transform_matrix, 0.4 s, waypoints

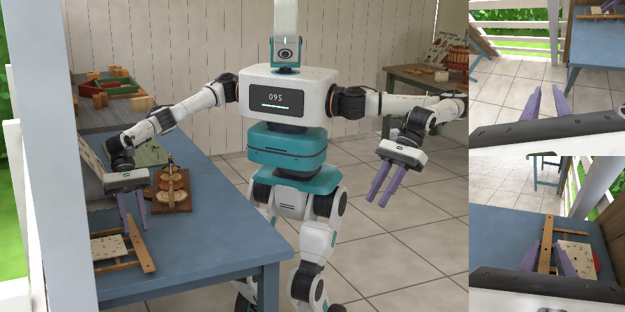R 747 -142 60, 45 54 -71, 77 -64 0, 39. L 432 434 141, 61 -25 -75, -39 -92 0, 30. Base. Camera 1773 743 784, -81 -45 -36, -48 88 -1
right matrix: 0.461 0.765 0.450 0.747 0.546 -0.644 0.536 -0.142 0.700 -0.002 -0.715 0.060; gripper: 0.039
left matrix: 0.694 -0.386 0.608 0.432 -0.290 -0.923 -0.254 0.434 0.659 0.000 -0.752 0.141; gripper: 0.030
base: 0.000 0.000 0.000

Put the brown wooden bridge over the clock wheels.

right matrix: 0.461 0.765 0.450 0.747 0.546 -0.644 0.535 -0.143 0.699 -0.001 -0.715 0.025
